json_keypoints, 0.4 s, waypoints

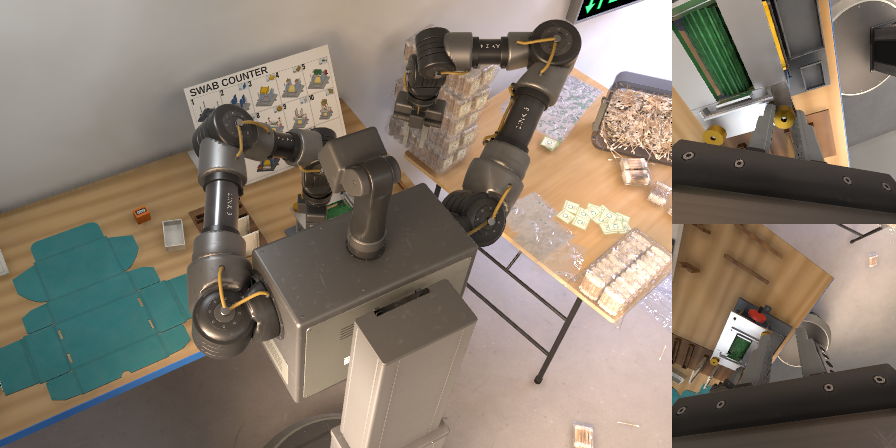R 410 -371 311, 0 0 -100, -70 -71 0, 29. L 403 -109 127, 0 0 -100, -86 51 0, 22. Base. Camera -602 486 1557, 54 -35 -77, -49 -87 5
{"right": {"points": [409.8, -370.2, 431.2, 427.2, -353.4, 311.2, 392.8, -388.0, 311.3]}, "left": {"points": [402.7, -109.5, 246.8, 384.7, -98.6, 126.8, 421.0, -119.9, 126.8]}, "base": [0.0, 0.0, 0.000]}

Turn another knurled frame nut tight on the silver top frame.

{"right": {"points": [409.7, -369.6, 431.5, 427.1, -352.8, 311.4, 392.7, -387.4, 311.5]}, "left": {"points": [402.8, -107.7, 255.6, 375.1, -102.2, 135.6, 430.8, -114.7, 135.7]}, "base": [0.1, 0.0, 0.001]}
